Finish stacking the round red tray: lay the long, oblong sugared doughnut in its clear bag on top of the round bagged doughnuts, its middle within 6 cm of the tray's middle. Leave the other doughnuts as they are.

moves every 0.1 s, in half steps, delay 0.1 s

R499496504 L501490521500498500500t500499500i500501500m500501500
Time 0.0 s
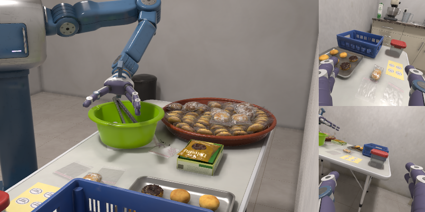C519 R332602438598505481483471406126t500425646i512574647m488574647e276528493 L468585500492529405400493506126t500575645i512426647m488426647e490526627

L500498510503502497500t500495500i500505500m500505500
L493506494508508492500i500505500m500505500
R495498503 L490520475513516489500t500495500i500505500m500505500
L482532456516522483500t500496501i500503501m500503501
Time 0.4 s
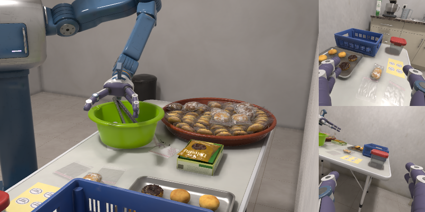C519 R331602438598506480483471406126t500425646i512574647m488574647e276528493 L467588497488534407401497512121t500570646i512432647m488432647e487508607

L476540447519528480500t500486503i500510502m500510502
L476542447521528480500t500497501i500504501m500504501
L479542450521528480500t500490502i500509501m500509501
L480544454519528480500t500507498i500495499m500495499
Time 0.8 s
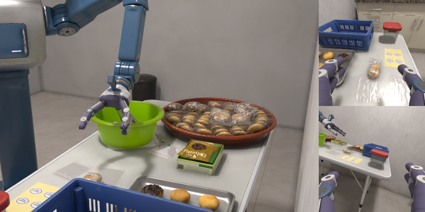C519 R331603437598506480483471406126t500425646i512574647m488574647e276528493 L462598485475549417406507533106t500562648i512439648m488439648e474497576

L483546459517526481500i500494498m500494498
L486546466516522483500
L489542477511516488500
L493536486506510491500
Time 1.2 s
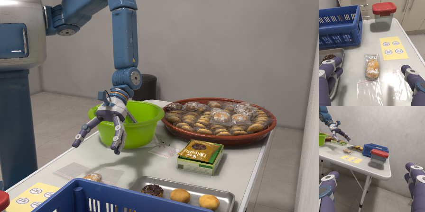C519 R331603437598506480483471406126t500425646i512574647m488574647e276528493 L458608477468561428414513549118t500568646i512433647m488433647e464500560

L497524495
hold
L499500504500500500500
L499498506
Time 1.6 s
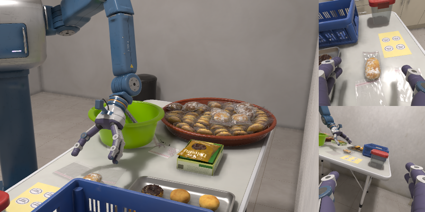C519 R331602438598506480483471406126t500425646i512574647m488574647e276528493 L458612475467563429415514551119t500569646i512433646m488433646e462502557

hold
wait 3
L501496506
L500496508
hold
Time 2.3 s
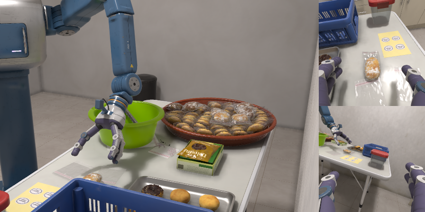C519 R331603437598506480483471406126t500425646i512574647m488574647e276528493 L458611476467563429415514551119t500569646i512433646m488433646e463502557

hold
L498500501500498500500t500498500i500502500m500502500
L495512495500496500500t500487500i500513500m500513500
L491528487500492500500t500488500
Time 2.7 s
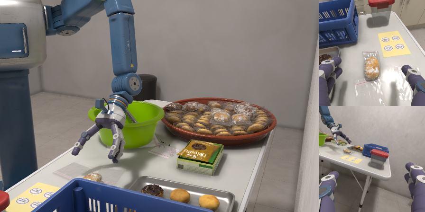C519 R331602438598506480483471406126t500425646i512574647m488574647e276528493 L458612476468563429415514551115t500567646i512434646m488434646e462503556

L484542480500490500500t500491499i500512500m500512500
L483550477498490500500t500495499i500512500m500512500
L485548478t500496500i500513500m500513500
L488540483498496500500t500495500i500512500m500512500
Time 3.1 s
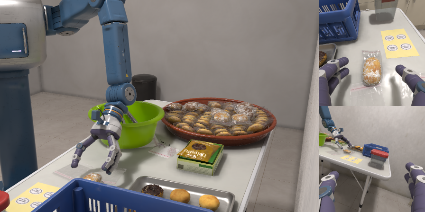C519 R331603437598506480483471406126t500425646i512574647m488574647e276528493 L456621471472563427412513545087t500555645i512451646m488451646e457511548

L492528490t500493500i500512500m500512500
L493518496500498500500t500491500i500512500m500512500
L496506501t500490500i500512500m500512500
Lt500490500i500512500m500512500
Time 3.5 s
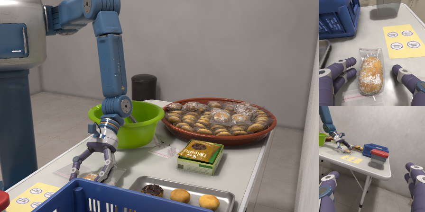C519 R331602438598506480483471406126t500425646i512574647m488574647e276528493 L454627468473563427411514544064t500546645i512465646m488465647e454515545

L499498506t500489500i500505500m500505500
Lt500488500i500505500m500505500
Lt500488500i500503500
Lt500499500i500501500m500502500
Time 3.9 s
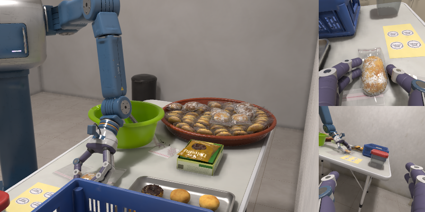C519 R331602438598506480483471406126t500425646i512574647m488574647e276528493 L454627468473563427411514544043t500533646i512474647m488473647e454515545

Lt500497499i500504499m500505499
L499496504i500505499m500506499
L499488504
L497476505
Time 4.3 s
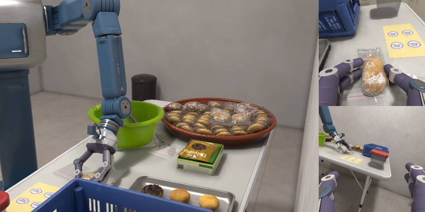C519 R331603438598506480483471406126t500425646i512574647m488574647e276528493 L454627468473563427411514544037t500531645i512478646m488476646e455515545

L498460508500494500500
L500446508500488500500t500497500
L502434509500478500500
L503428511500472500500m500503500
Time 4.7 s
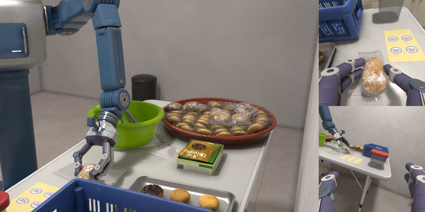C519 R331603437598506480483471406126t500425646i512574647m488574647e276528493 L455618468478563425409514539035t500530645i512479646m488477646e453505548

L504434515500472500500i500501500
L506450518500480500500i500502500m500504499
L503472513500488500500t500497499m500504499
L501490506
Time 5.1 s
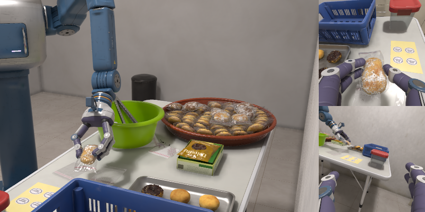C519 R331602438598506480483471406126t500425646i512574647m488574647e276528493 L457606470491563423403514522033t500530645i512480646m488478647e450494552

hold
hold
Lt500498500i500501500
hold
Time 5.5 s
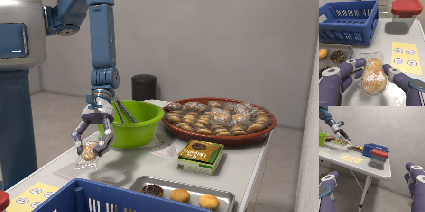C519 R331603437598506480483471406126t500425646i512574647m488574647e276528493 L457606470492563423403514521032t500529645i512481646m488478646e450494552

hold
hold
Lm500504499
hold
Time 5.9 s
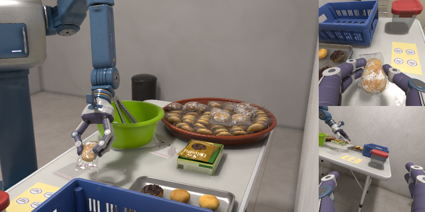C519 R331603437598506480483471406126t500425646i512574647m488574647e276528493 L457606470492563423403514521032t500529645i512481646m488478646e450494552

hold
hold
L510484519498492500500
L523468534498482501500
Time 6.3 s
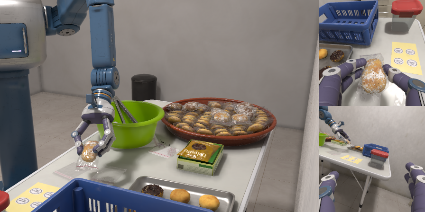C519 R331603437598506480483471406126t500425646i512574647m488574647e276528493 L457606471492563423403514521032t500529645i512482646m488479646e451493553

L537456550498472501500
L547454559498464500500t500497499
L555460563500460500500
L559468562500460500500
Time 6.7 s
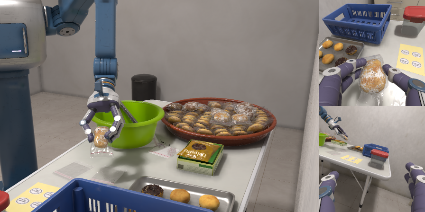C519 R331602438598506480483471406126t500425646i512574647m488574647e276528493 L466597481509561422401513499031t500528645i512482646m488479646e456485565

L563476561500460500500t500498500
L567480562500460498500
L567486562500460498500
L567492562500458498500i500501500
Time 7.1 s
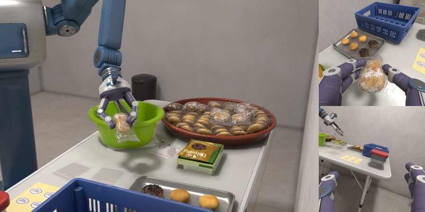C519 R331602438598506480483471406126t500425646i512574647m488574647e276528493 L479593492530562427405513472031t500528645i512482646m488479646e465484577

L568496560500458498500
L570498558500458498500
L570498560500460498500
L569498562500460498500
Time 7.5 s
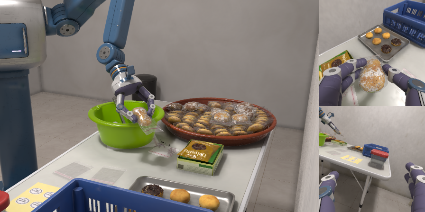C519 R331603437598506480483471406126t500425646i512574647m488574647e276528493 L493593503550561438417513446031t500528645i512482646m488479646e472488586

L567498564499458498500
L565498563499458498500
L564498565500458498500
L563498569500458498500
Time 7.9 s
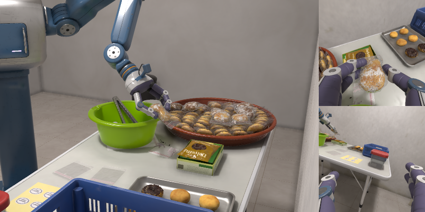C519 R331603438598506480483471406126t500425646i512574647m488574647e276528493 L507593515565561455435513425031t500528645i512482646m488479646e478492594

L561500570500460498500
L561500570500460498500
L559500572500460498500
L558502574502458499500
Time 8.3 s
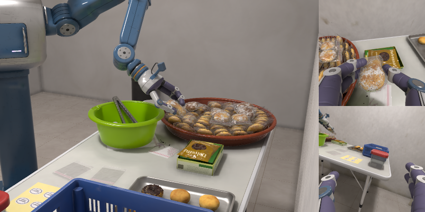C519 R331602438598506480483471406126t500425646i512574647m488574647e276528493 L519594528575561475459513410031t500528645i512482646m488479646e482498601

L558502574502458499500
L556500575501460496500
L553502577500460498500
L553502579500460498500
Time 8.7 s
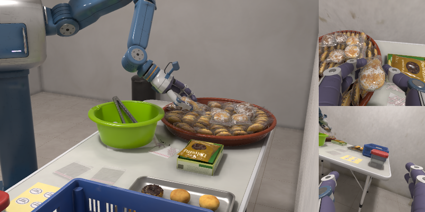C519 R331603437598506480483471406126t500425646i512574647m488574647e276528493 L531595542580560497487513402031t500528645i512482646m488479646e485503606

L552502581502460499500
L550502582502460499500
L552502583502460499500
L553502585500460498500
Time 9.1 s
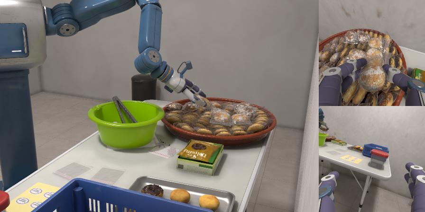C519 R331603437598506480483471406126t500425646i512574647m488574647e276528493 L542597557578560520515514402031t500528645i512482646m488479646e487508609

L553502585500460498500
L553502587502460500500
L554504589502466500500
L552510589500472500500
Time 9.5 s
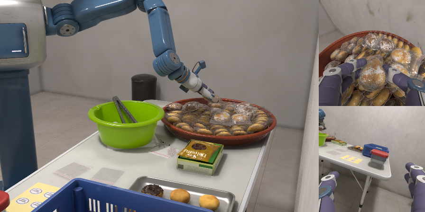C519 R331602438598506480483471406126t500425646i512574647m488574647e276528493 L553599573569560541542514410031t500528645i512482646m488479646e489513612

L543524578500482498500
L529536559
L512536534
L503532521
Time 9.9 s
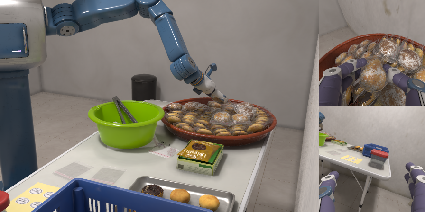C519 R331602438598506480483471406126t500425646i512574647m488574647e276528493 L562606585565559548551513415031t500528645i512482646m488479646e490518611

L497522512
L497512512
L495502511
L495496511
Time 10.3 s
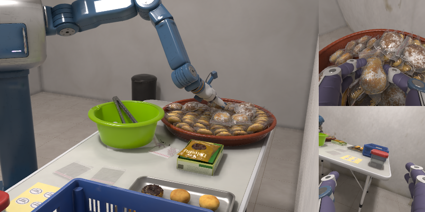C519 R331603437598506480483471406126t500425646i512574647m488574647e276528493 L562612586565559548551514415031t500528645i512482646m488479646e490518607

L497494512
hold
hold
hold
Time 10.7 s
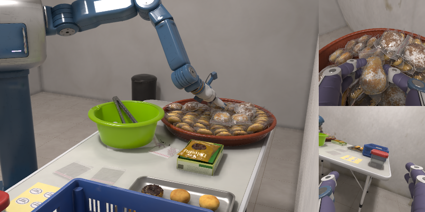C519 R331603437598506480483471406126t500425646i512574647m488574647e276528493 L562612586565559548551514415031t500528645i512482646m488479646e490518607

hold
hold
hold
hold
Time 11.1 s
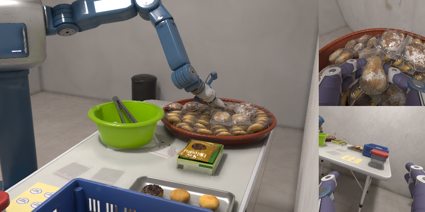C519 R331603438598506480483471406126t500425646i512574647m488574647e276528493 L562612586565559548551514415031t500528645i512482646m488479646e490518607

L497496512m500503500
L497498512t500503500i500493501m500497500
L497494512t500514501i500479502m500483501
L495488511t500521500i500470501m500473500
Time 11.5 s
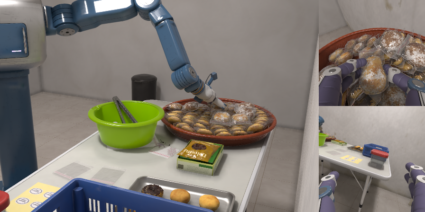C519 R331603438598506480483471406126t500425646i512574647m488574647e276528493 L562613586565559548551514415036t500530645i512479646m488476647e490518607

L495476511t500520500i500474500m500476500
L492462508t500516499m500485499
L486446507t500508499
L479436503502500499500t500501500
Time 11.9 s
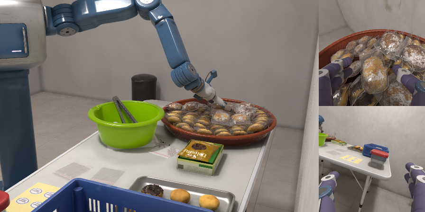C519 R331602437598506480483471406126t500425646i512574647m488574647e276528493 L561608585565559548551513415085t500553645i512451647m488451647e490518613

L466430498505498495500
L455434491506498493500
L455448491505500495500t500499500
L462466495505500497500t500499500
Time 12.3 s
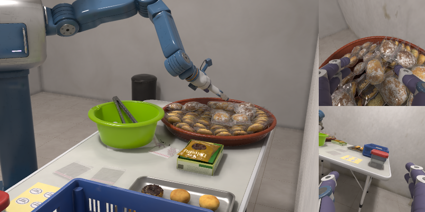C519 R331602438598506480483471406126t500425646i512574647m488574647e276528493 L554596581567556549551513415086t500553645i512450647m488450647e489515617

L476480505
hold
hold
hold
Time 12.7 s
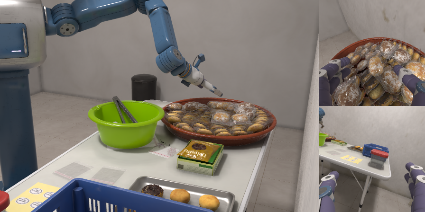C519 R331603437598506480483471406126t500425646i512574647m488574647e276528493 L550593579567555550551514415085t500552645i512450647m488450647e489513616

hold
hold
hold
hold
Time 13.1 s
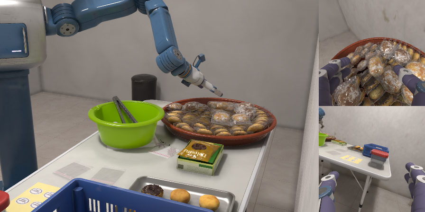C519 R331603438598506480483471406126t500425646i512574647m488574647e276528493 L550593579567555550551514415085t500552645i512450647m488450647e489513616

hold
hold
hold
hold
